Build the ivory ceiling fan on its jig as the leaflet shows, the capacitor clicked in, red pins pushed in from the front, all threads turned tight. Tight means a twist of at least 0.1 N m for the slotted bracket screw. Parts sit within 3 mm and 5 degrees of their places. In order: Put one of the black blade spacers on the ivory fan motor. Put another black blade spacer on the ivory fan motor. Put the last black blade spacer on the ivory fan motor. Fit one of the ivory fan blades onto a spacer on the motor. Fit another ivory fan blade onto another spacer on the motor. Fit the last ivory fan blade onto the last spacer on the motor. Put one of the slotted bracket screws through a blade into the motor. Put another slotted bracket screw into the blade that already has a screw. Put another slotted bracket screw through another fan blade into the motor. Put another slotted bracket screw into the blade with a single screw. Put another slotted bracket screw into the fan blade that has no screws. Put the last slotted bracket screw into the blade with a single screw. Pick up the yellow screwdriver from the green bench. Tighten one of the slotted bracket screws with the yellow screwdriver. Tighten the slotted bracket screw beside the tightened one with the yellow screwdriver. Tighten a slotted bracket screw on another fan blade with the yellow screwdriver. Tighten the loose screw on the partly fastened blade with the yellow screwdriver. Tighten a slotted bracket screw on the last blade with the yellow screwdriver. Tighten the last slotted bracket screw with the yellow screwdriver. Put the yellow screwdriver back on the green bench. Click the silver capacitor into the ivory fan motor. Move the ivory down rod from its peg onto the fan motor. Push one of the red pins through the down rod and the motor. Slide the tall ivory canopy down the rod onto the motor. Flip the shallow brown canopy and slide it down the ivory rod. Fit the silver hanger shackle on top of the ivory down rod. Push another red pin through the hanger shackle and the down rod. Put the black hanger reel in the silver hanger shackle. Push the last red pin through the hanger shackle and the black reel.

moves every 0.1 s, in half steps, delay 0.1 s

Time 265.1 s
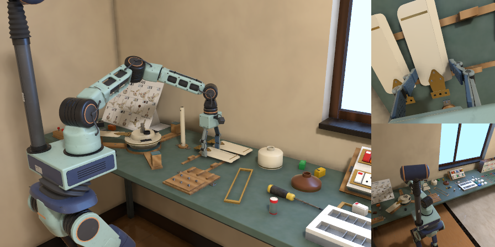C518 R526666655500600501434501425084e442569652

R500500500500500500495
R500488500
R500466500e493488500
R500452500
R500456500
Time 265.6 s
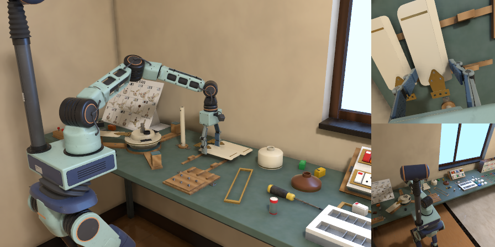C518 R526661654500600501434501425084e442567652

R500468500
hold
hold
hold
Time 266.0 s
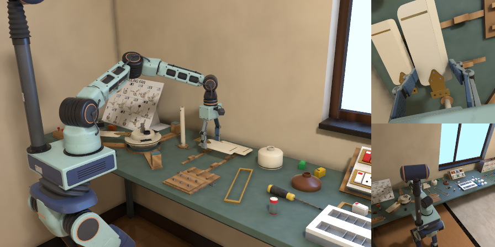C518 R526656654500600501434501425084e441564651

R481492497502504501500
R458484492505510503500
R431476488506514502500e445460507
R413474486505516503500e427456510
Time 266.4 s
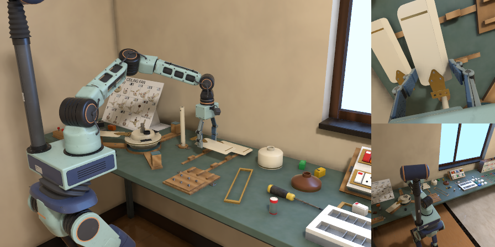C518 R518653653500600504429503430084e434558652

R400474485502516504500e417454506
R395476482501518506500e412452500
R391478484499520504500e408456495
R390480486498520503500e403460492
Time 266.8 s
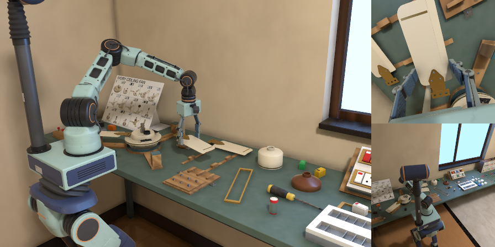C518 R495648649499600507420503440084e414547652

R387482486498520503500e399468489
R387484486498520503500e396474484
R392490487494522501500e393484481
R397494490493524500500e393496478
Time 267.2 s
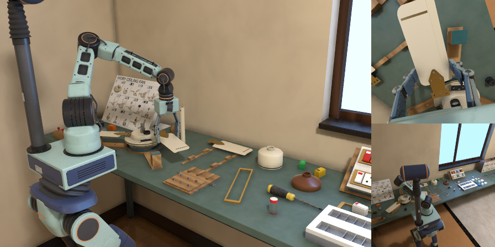C518 R471645646499600506411502454084e390541648

R412500493491524499500e402508482
R432508494491522499500e421518489
R463520498
R488526500497504501500
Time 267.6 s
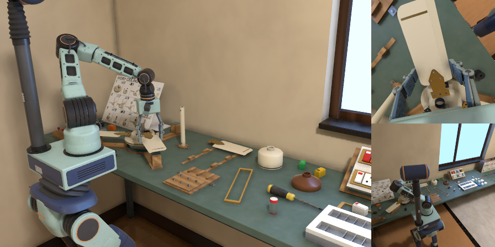C518 R456646645501600501406501467084e375543645

R500518500
hold
hold
hold
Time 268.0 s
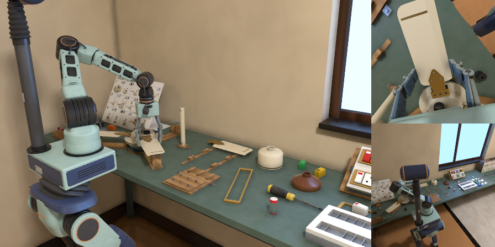C518 R456649645501600501405501468084e374545646

R500502500
R499506502
R499510502
R500510500
R500510500501502498500
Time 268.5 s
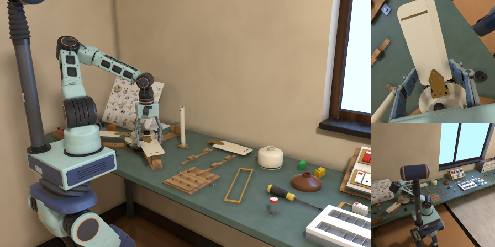C518 R456650645501600501405501468084e375545646

R500510500
R500508500500500500500
R500508500
R500506500
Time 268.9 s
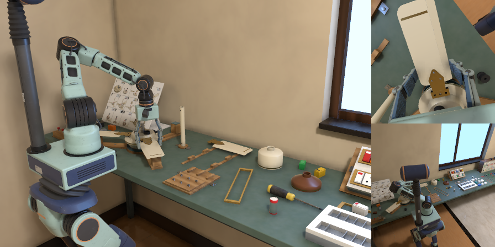C518 R456653645501600501405501469084e375546647

hold
R500500500
hold
hold
R500500500500500500512
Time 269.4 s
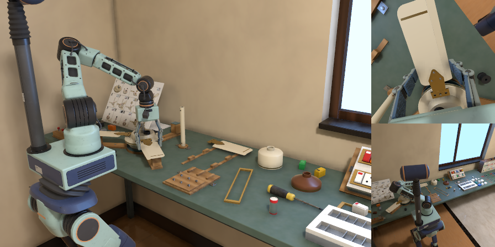C518 R456653645501600501405501469084e375546647

hold
hold
hold
R500494500
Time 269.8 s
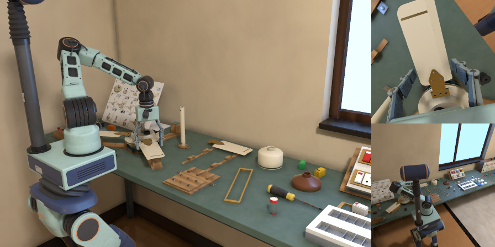C518 R456653645501600501405501469096e375546647

R500474500
R508458503500498500496e495486490
R528458509498494503500e521492501
R554466516497490505500e554498516
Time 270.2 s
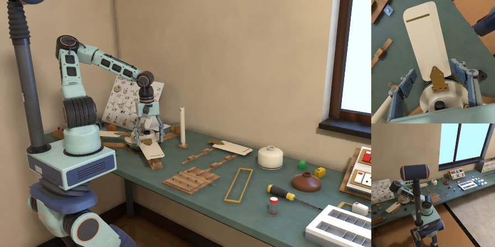C518 R458646646500600500406500467092e376544646

R585478524496486507500e584508529
R605488533495486504500e605518533
R615496537496486502500e610526529
R616500535499486502500e609532523
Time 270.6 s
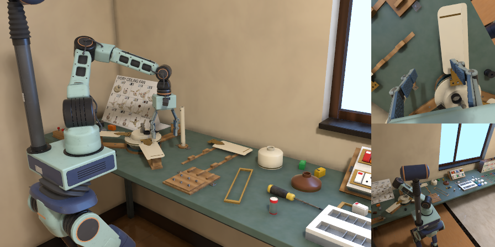C518 R480642652497600496410495457092e398547653

R615506537502486501500e609536516
R616510538502484501500e610538507
R614514538503484499500e605542499
R614518538504484498500e603546493
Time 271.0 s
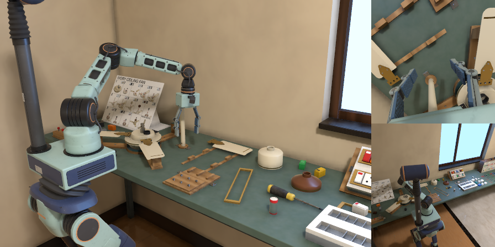C518 R505644660495600495416493447092e423557655

R614522538505482496500e604546484
R614526538505482496500e605552475
R611528539508480495500e607560467
R602532538508478495500
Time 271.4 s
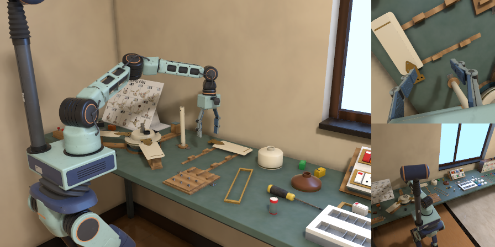C518 R526649667496600496423494437092e441566651

R588532534509478494500
R571532527509480494500
R537532517506488494500
R512530508
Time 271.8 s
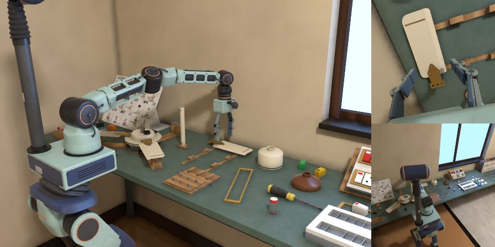C518 R544656673499600499433499425092e463580640

R500518507504498498500
hold
hold
hold
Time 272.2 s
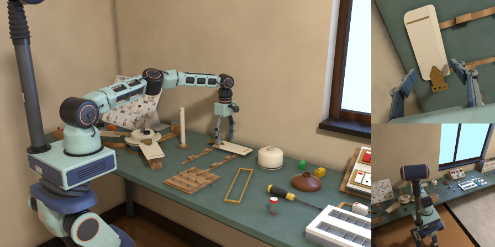C518 R544659674500600501434501425092e462581641

hold
R500510500
R500520500498500499500
R500526500
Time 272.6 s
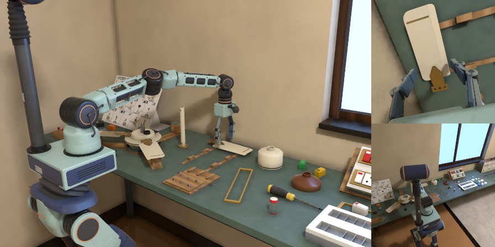C518 R544660674500600501434501425092e462581641

R500524500
R498522499
R498520499
R499510502
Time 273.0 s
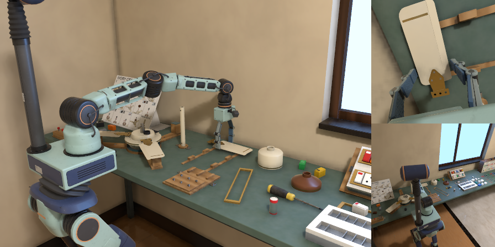C518 R544666674500600500434501425092e462584641

hold
hold
R500500500500500500488
hold
hold
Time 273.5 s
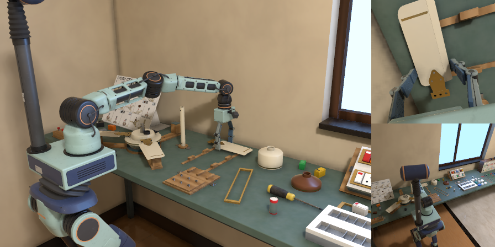C518 R543666674501600500434501425090e462584642

hold
hold
hold
R500496500
R500478500
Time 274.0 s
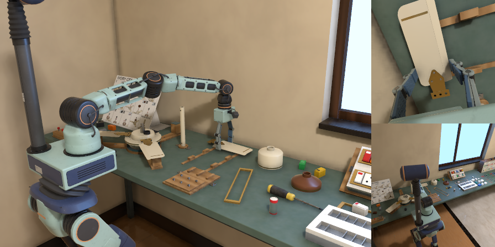C518 R543666674500600500434501425084e462584641

R500458500
R500452500
R500460500
R500476500
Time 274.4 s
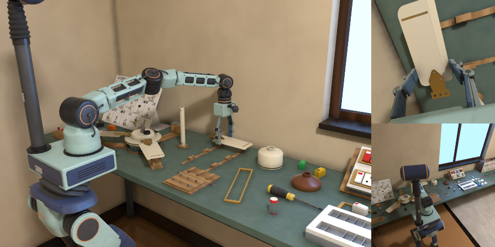C518 R543658674501600501434501425084e462580641

hold
hold
R497478501500496500500
R493450503500492500500e492480502
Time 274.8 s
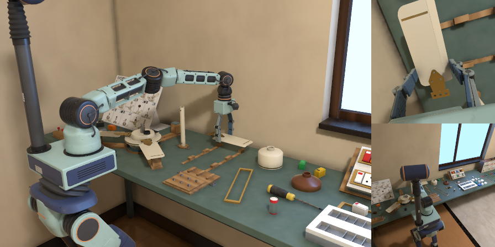C518 R543656674500600500434500425084e462579641

R482422510503488499500e483460508
R470408516504486501500e470446509
R454398523504482501500e456436512
R443400529504480501500e445436514
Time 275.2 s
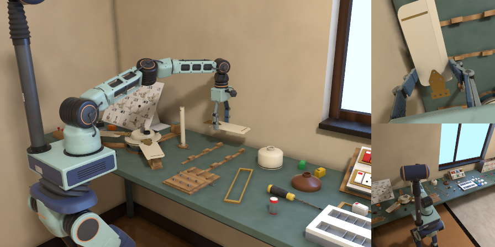C518 R537635677500600504444503417084e455566643

R431408536504478501500
R424418539504474501500
R416426541506470499500
R411436545504468498500
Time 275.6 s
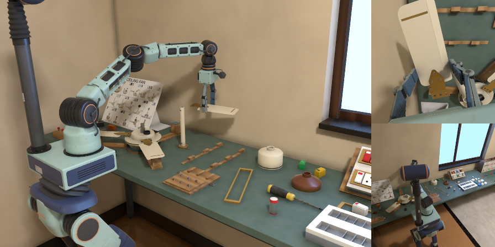C518 R521617685500600508461508408084e439552646

R403448549502464497500e420458512
R399462549499460497500e419468511
R398480550499452497500e422472506
R395498551499446497500e426478504
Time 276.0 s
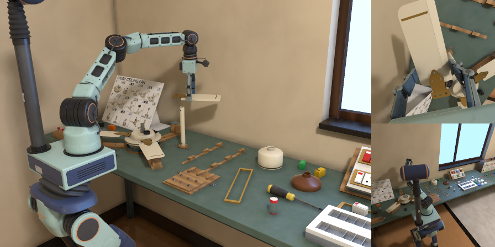C518 R499608696500600510492510401084e421543648

R399524549498442496500e429488506
R406546546496440495500e437498509
R420568539495440497500e451510513
R434586531492438497500e462522518
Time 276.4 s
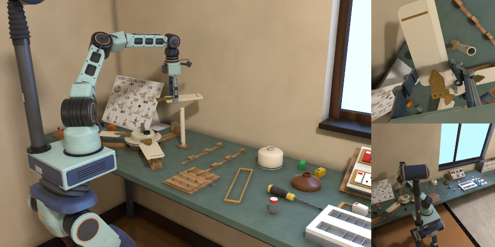C518 R478617706500600507537507407084e407543650

R451598523492442497500e477530521
R463604516492446497500e486536522
R478596507494460498500e491536521
R491580503496472499500e498532518
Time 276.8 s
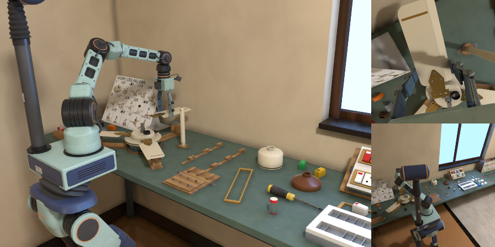C518 R469639710500600501570500429084e403551654

R497558501500486500500e501522513
R500538500500496500500
R500518500500498500500
hold
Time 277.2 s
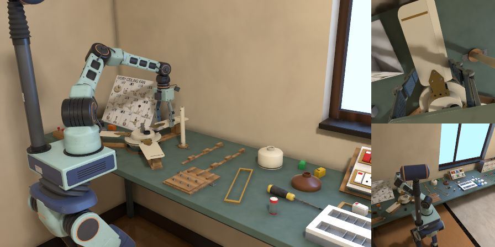C518 R469649710500600500575500434084e404555657

R500498500
hold
hold
R500504500
R500508500501500498500
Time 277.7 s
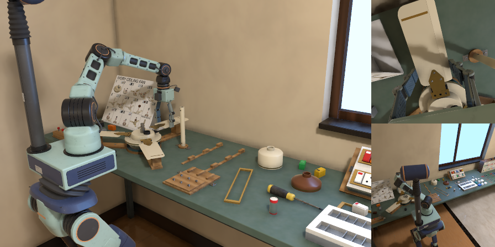C518 R469649710500600500575500434084e404555656

R498512499
R498510499503502499500
R500510500
R500510500
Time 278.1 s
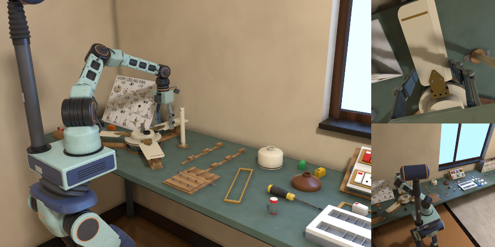C518 R469652710500600501574501433084e403555657

R500510500
R500506500
hold
hold
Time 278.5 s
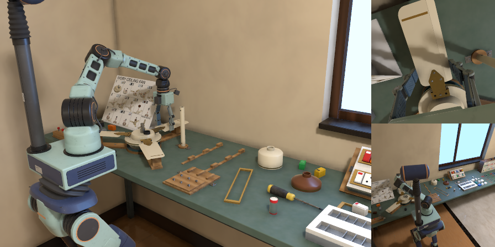C518 R469653710501600502574501433084e403555657

hold
R500502500500500500512
hold
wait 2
R500492500
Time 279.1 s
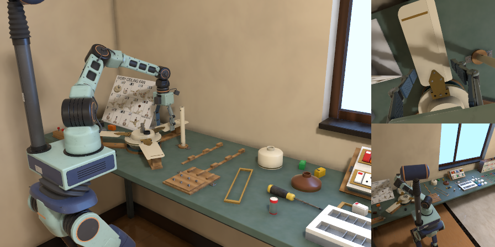C518 R469653710501600502575501433096e403555657

R500472500
R501456491500502500460
R508456469502510501460
R515466440504518501460e486460477
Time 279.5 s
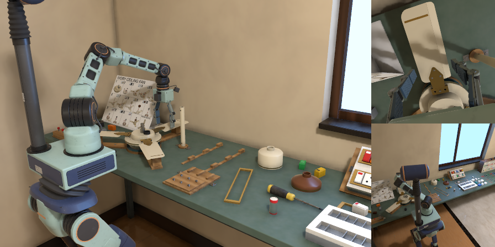C518 R469647709501600502573501432092e402550654

R523478410504524501460e484454473
R526490390504526501460e492452468
R529498383503528502460e499454468
R526502383501526503473e507462471
